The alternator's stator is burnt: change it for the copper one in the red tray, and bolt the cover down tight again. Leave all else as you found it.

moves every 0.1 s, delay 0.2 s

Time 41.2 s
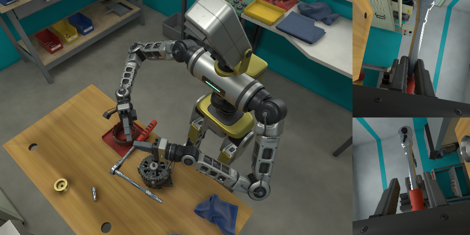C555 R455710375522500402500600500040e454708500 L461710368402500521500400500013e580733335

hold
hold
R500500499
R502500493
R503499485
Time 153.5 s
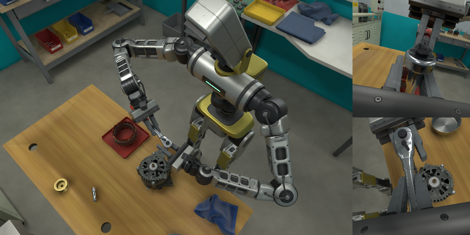C555 R482716384545572447424499435013e440688482 L484719376421500562562500579024e599723327

R494500489 L514499498
R494501492 L524500488
R494501494499505500500 L529502483
R495502496499505500500 L528502483
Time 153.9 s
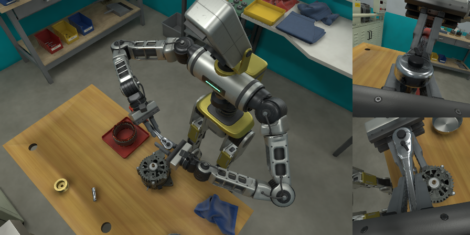C555 R482715382545573449425501434013e439688478 L484718377420500560560500580024e597722326

R500502504499500500500 L516500486
R505502511499496501500 L500498491
R506501510500495501500 L485499501
R505501506 L476500510
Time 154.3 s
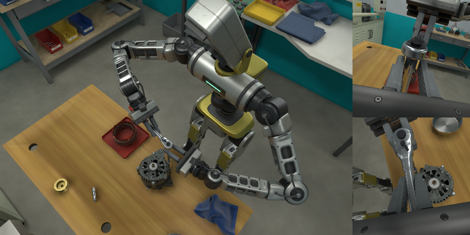C555 R482715383545572448425500434013e439688479 L492718370420500561561500580023e608721328

R506500504 L471501514
R506500502502495500500 L472501515
R501500495501499500500 L484499512
R496500488501503500500 L499498508
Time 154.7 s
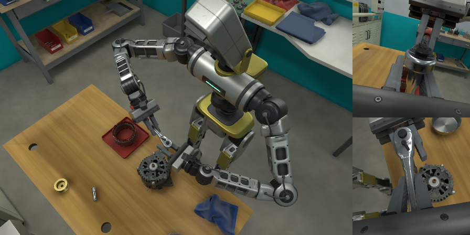C555 R482715384544572447424499435013e439688482 L484718376421500562562500579024e599723327

R494500488501504500500 L514499498
L524501488
L529502484
R495501496 L528501484
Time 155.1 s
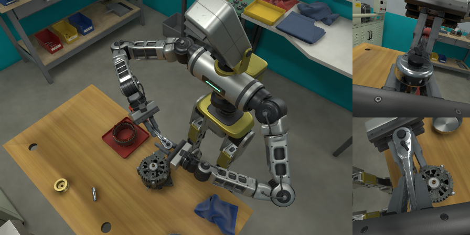C555 R482715382545573449425501434013e439688478 L484718376420500560560500580024e597723326

R500502503498500500500 L515500487e517494500
R505502510499496500500 L500498491
R506501510500495500500 L485499501
L476499510
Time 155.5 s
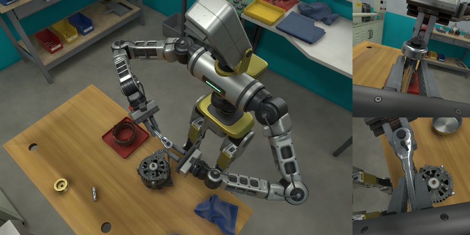C555 R482715383545572448425499434013e439688479 L492718370420500560560499580023e608721327

L471500514
R506499502501495500500 L472501515
R501499495501499500500 L484500512
R496499488501503500500 L499498508
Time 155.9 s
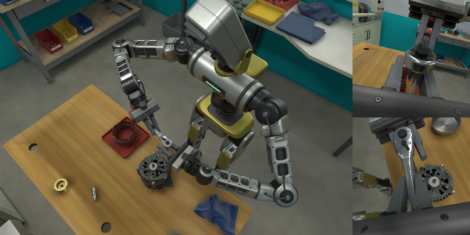C555 R482715384544572447424499435013e439688482 L484718376421500562562500579024e599722326

R494500488501504500500 L514499498
L523500488
L529501484
R495501496 L528502483
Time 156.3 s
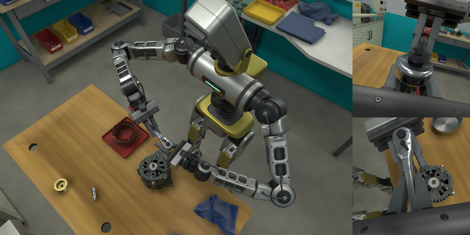C555 R482715382545573449424501435013e439688478 L484718376420500560560500580024e597722325

R500501503498500500500 L515501487
R505501510498495500500e502498509 L500499491
R506501509499495500500e501497506 L485498501
L476499510
